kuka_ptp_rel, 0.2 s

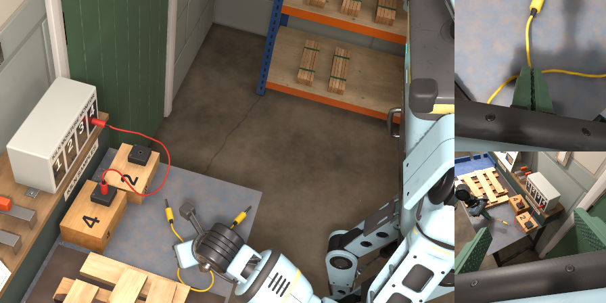R joints 106 48 -31 123 -86 87 8, 393 -159 565, 60 63 -50, 80 -49 34, 110. L joints 26 28 -10 105 51 -83 -36, 470 240 21, 31 -45 -84, -82 -58 1, 2. Torso joints 484. Base. Camera 379 927 1132, 5 -66 -75, -98 -19 11

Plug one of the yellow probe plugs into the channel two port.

L: GRIP(29.8)
